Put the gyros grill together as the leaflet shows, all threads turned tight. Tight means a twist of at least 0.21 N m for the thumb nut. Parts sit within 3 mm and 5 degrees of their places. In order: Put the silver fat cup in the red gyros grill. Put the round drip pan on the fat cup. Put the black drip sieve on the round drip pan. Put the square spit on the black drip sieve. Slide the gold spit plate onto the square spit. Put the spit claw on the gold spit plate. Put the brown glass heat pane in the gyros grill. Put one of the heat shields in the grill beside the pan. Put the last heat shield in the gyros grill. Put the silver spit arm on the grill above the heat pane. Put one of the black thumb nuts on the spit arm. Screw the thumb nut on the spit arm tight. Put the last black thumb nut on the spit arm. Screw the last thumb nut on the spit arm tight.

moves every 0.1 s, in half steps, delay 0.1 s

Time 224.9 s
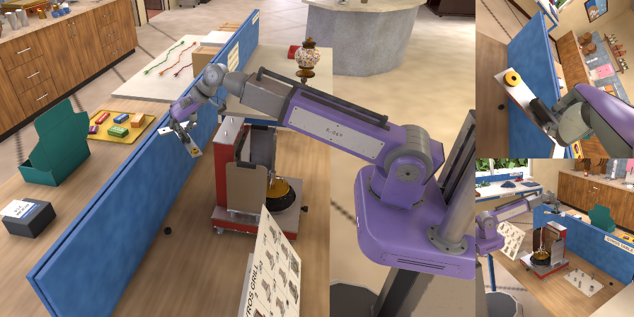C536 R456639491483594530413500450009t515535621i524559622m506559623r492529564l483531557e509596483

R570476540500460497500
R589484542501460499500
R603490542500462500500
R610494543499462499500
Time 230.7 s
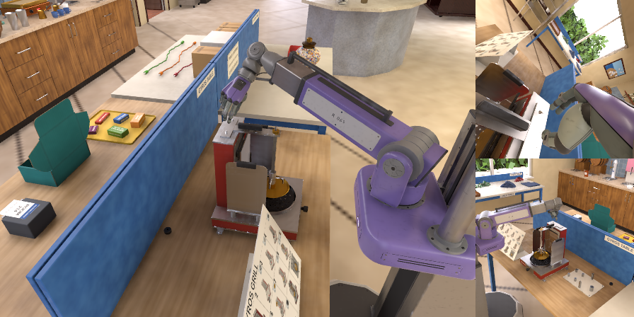C536 R493638513472595511453496412039t515520622i524575623m506575623r492532578l482532570e537596517

R419510487497540497500
R424514485497540497500
R429520485496540499500
R436528484497540500500
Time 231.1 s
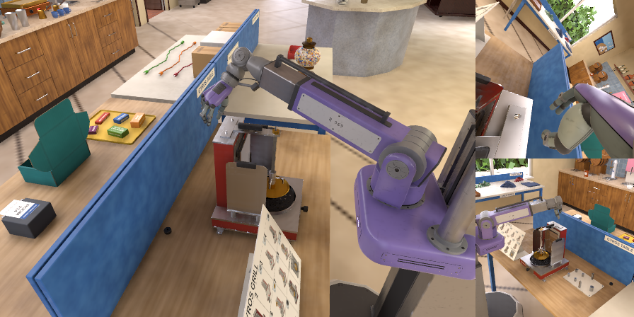C536 R478640511478596516431496428040t515520622i524575623m506575623r492532578l482532570e526597511

R444536483496540499500
R451542481496540499500
R453546481496540499500
R459554479496540499500
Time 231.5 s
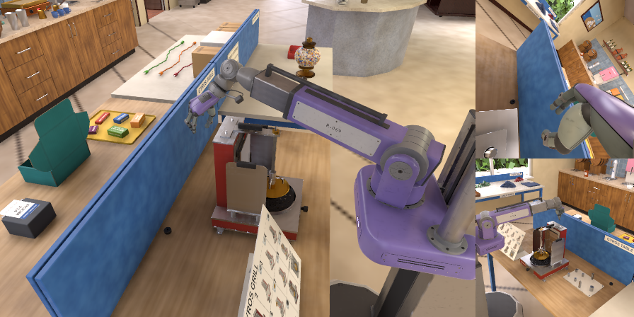C536 R466648507485597518414496449040t515520622i524575623m506575623r492532578l482532570e518603503

R465558479496540499500
R468562479494540500500
R468562479496540501500
R470564479494540500500
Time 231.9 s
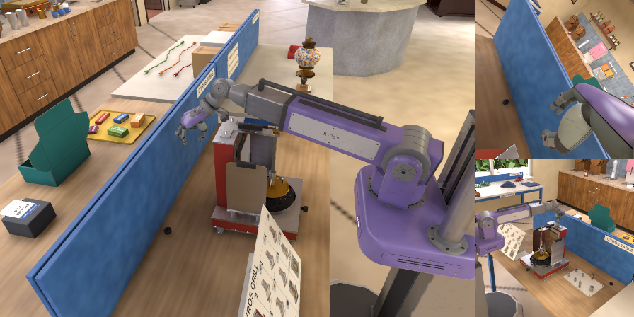C536 R459659503491598517403495475040t515520622i524575623m506575623r492532578l482532570e512612495

R470564479496540499500
R470564479496540499500
R470564476496538499500
R472564477494538500500
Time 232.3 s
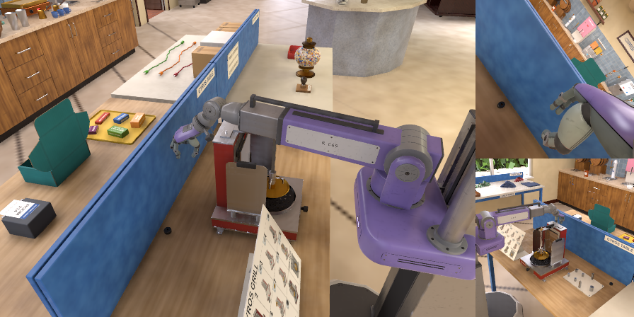C536 R453672499497599516400496502040t515520622i524575623m506575623r492532578l482532570e507622486

R472564477496540501500
R472564477496540501500
R473566476496540501500
R473566476494540503500
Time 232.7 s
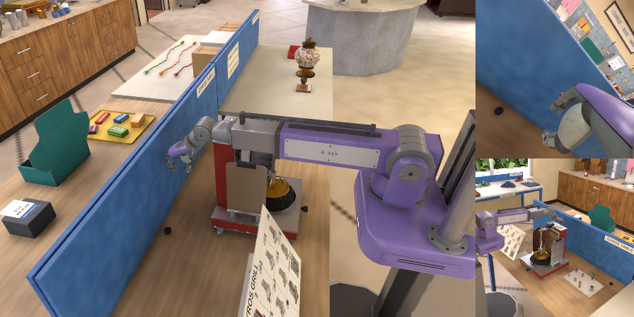C536 R447686494500599513404497529040t515520622i524575623m506575623r492532578l482532570e499633477

R475566474494538503500
R475568474494538503500
R478568474494540503500
R478568474494540503500
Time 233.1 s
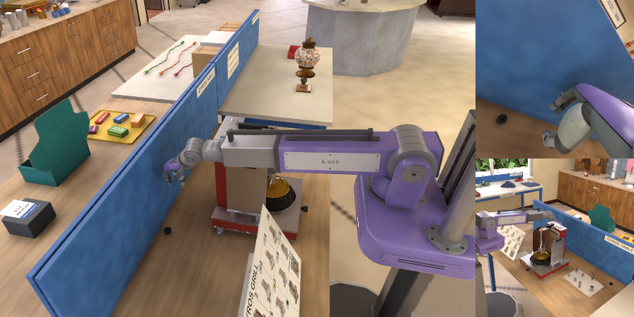C536 R441700489502600509416497553040t515520622i524575623m506575623r492532578l482532570e491645468

R478570474494540503500
R478570474494540503500
R478570474494540503500
R478570474494540503500
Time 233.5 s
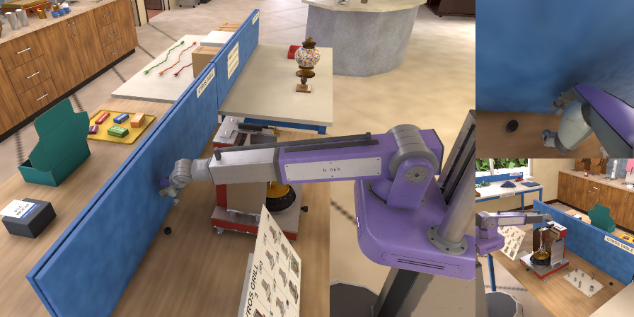C536 R437714484502600504434498575040t515520622i524575623m506575623r492532578l482532570e483657460

R478568474494538503500
R479568476496536501500
R482564479496532501500
R489556486497522503500
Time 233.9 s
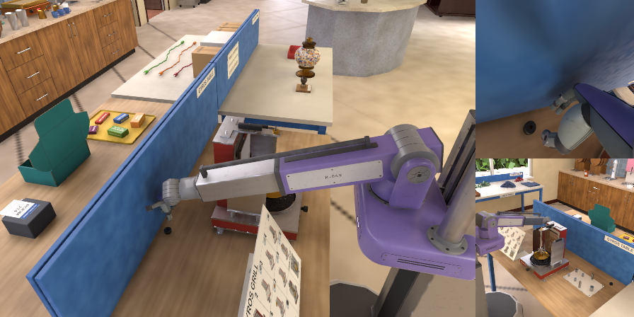C536 R432728478501600501455500589040t515520622i524575623m506575623r492532578l482532570e473669453

R496542493499510501500
R501526499
R501510501
hold
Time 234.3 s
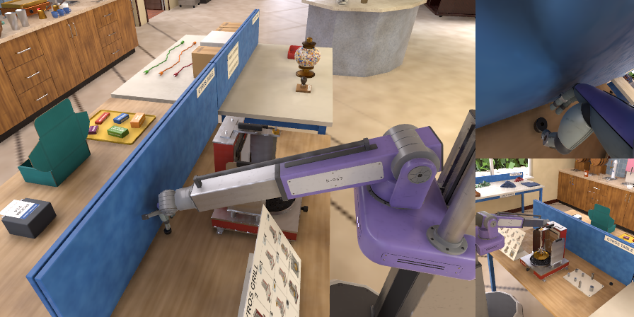C536 R431736477500600500462500592040t515520622i524575623m506575623r492532578l482532570e468677451

hold
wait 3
R503496503
hold
hold
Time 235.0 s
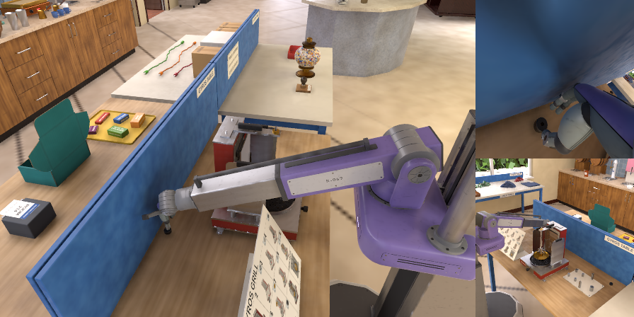C536 R431736477500600500461500592040t515520622i524575623m506575623r492532578l482532570e468678451

hold
R503520503
R503542503
R501552504
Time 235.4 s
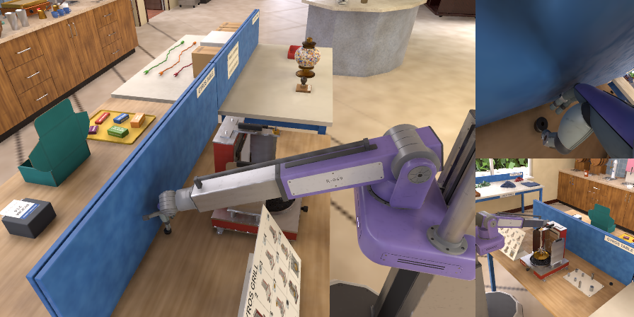C536 R431739478500600500461500592040t515520622i524575623m506575623r492532578l482532570e469679451

R501544501
R501524501
R503508500
hold
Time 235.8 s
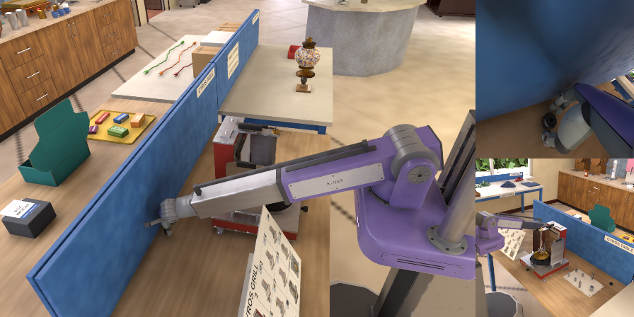C536 R431747478500600500461500592040t515520622i524575623m506575623r492532578l482532570e468687451

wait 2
R501500501t500504500i500494500m500496500
R501502501t500506500i500493500m500495500
R501502501i500492500m500495500
Rt500505500i500492500m500495500
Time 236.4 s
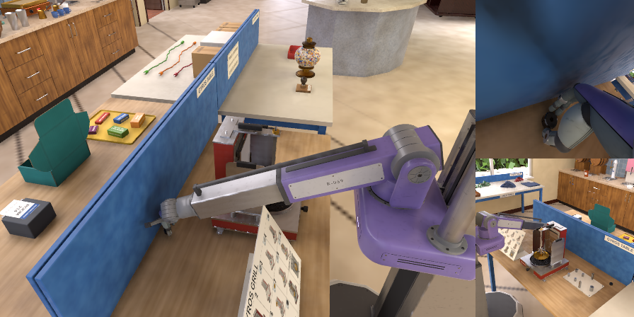C536 R431747478500600500461500592031t515524622i524569623m506571623r492532578l482532570e468687451

Rt500504500i500493499m500495500
R503498500t500499500i500498500m500495500
Rm500495500
Rm500495500
